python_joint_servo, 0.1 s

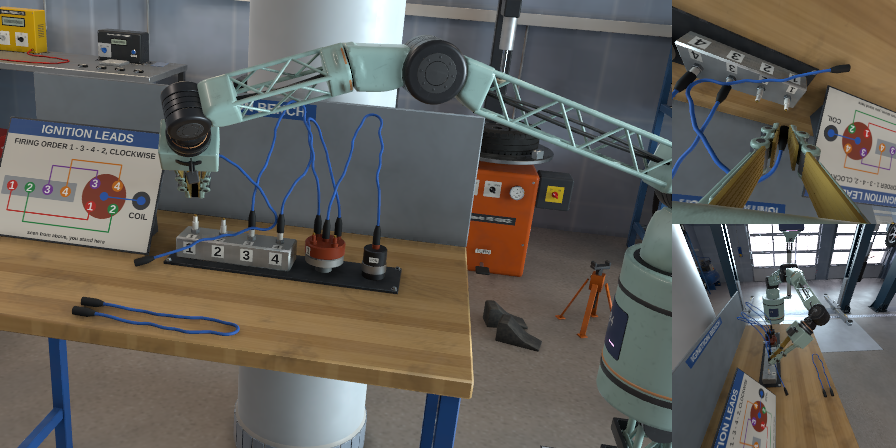R joints -15 67 41 -49 77 -77, 1136 35 186, 19 -71 -68, 96 26 0, 17. Torso joints 162. Base. Camera 604 1558 692, 12 -93 -34, -99 -15 7
arm.servo_j([-0.257, 1.171, 0.722, -0.853, 1.348, -1.336])
arm.gripper.move(0.017)
torso.move(0.162)
base.move(0.000, 0.000, 0.000)

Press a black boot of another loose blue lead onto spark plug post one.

arm.servo_j([-0.249, 1.180, 0.734, -0.859, 1.332, -1.324])
arm.gripper.move(0.000)
